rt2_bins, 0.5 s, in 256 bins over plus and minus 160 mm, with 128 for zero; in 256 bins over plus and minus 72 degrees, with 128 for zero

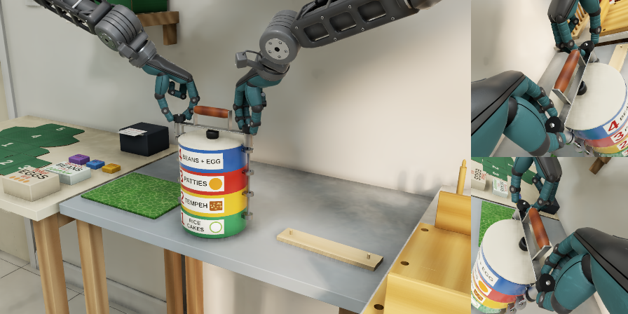R 70 -87 1009, 3 4 -100, 58 81 5, 24, tips 15 27 124, 24 66 125, 6 65 125, -10 43 56. L 63 92 1010, 5 -4 -100, -74 66 -6, 23, tips 20 -27 124, 24 -67 126, 5 -63 125, -10 -43 56. Base. Camera -814 -603 1294, 80 50 -33, 53 -85 0

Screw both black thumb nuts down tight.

0 128 128 128 128 128 128 173 128 126 128 128 130 128 128 130 128 128 126 133 128 127 131 127 126 215 173 126 130 129 128 126 128 128 124 128 128 128 132 128 128 128
